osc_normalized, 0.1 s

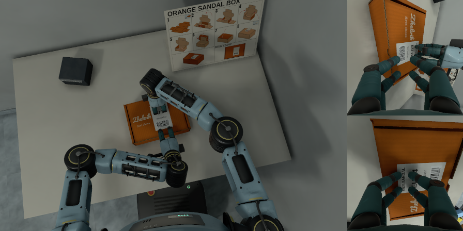R 528 -8 110, -13 -2 -99, -98 -13 13, 12, tips 19 -14 131, 19 14 131, -19 14 131, -19 -14 131. L 396 -26 159, 70 9 -71, 70 9 71, 18, tips 19 17 131, 19 -18 131, -19 -17 132, -19 17 131. Base. Camera 251 -38 1118, 22 -3 -98, -13 -99 0

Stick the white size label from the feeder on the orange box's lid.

[0.000, 0.000, 0.000, 0.000, 0.000, 0.000, 0.61, 0.000, 0.000, 0.000, 0.000, 0.000, 0.000, 0.000, 0.000, 0.000, 0.000, 0.000, 0.000, -0.003, -0.001, 0.001, 0.000, 0.000, 0.000, 0.67, 0.000, 0.000, 0.000, 0.000, 0.000, 0.000, 0.000, 0.000, 0.000, 0.000, 0.000, 0.000, 0.000, 0.000, 0.000]
